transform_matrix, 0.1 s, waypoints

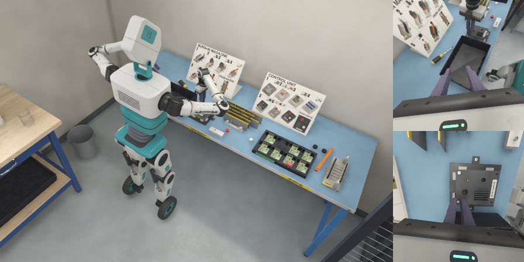R 464 -163 59, 0 0 -100, -100 8 0, 13. L 366 159 251, 33 -47 -82, -82 -57 0, 48. Base. Camera -896 -994 1505, 57 36 -74, 57 -82 4
right matrix: -0.084 -0.996 0.004 0.464 -0.996 0.084 -0.002 -0.163 0.002 -0.004 -1.000 0.059; gripper: 0.013
left matrix: 0.471 -0.819 0.329 0.366 -0.668 -0.574 -0.473 0.159 0.576 0.003 -0.818 0.251; gripper: 0.048
base: 0.000 0.000 0.000

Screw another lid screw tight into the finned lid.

right matrix: 0.039 -0.999 0.005 0.461 -0.999 -0.039 -0.001 -0.169 0.001 -0.005 -1.000 0.080
left matrix: 0.466 -0.822 0.327 0.366 -0.670 -0.570 -0.476 0.159 0.577 0.003 -0.816 0.251
